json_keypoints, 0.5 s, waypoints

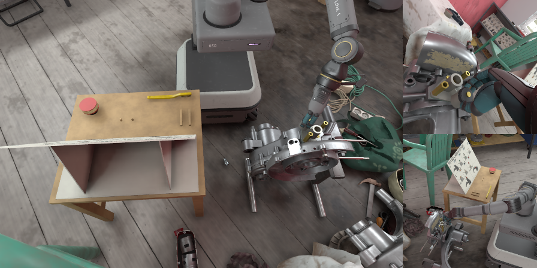R 507 240 480, 3 0 -100, 78 -62 2, 25, tips 8 20 104, 20 58 105, 5 58 104. Base. Camera 881 -108 1099, -48 1 -88, 4 100 -1
{"arm": {"points": [502.9, 239.5, 599.5, 489.1, 253.5, 479.0, 524.2, 225.6, 480.1], "thumb": [8.5, 20.5, 103.7], "index": [20.3, 57.9, 104.6], "middle": [5.0, 57.8, 104.0]}, "base": [0.0, 0.0, 0.000]}

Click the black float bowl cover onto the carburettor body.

{"arm": {"points": [503.5, 239.9, 604.1, 493.7, 250.2, 483.9, 519.0, 230.2, 484.4], "thumb": [13.3, 31.3, 101.8], "index": [19.5, 53.2, 104.4], "middle": [5.0, 53.2, 103.2]}, "base": [0.1, 0.1, 0.000]}
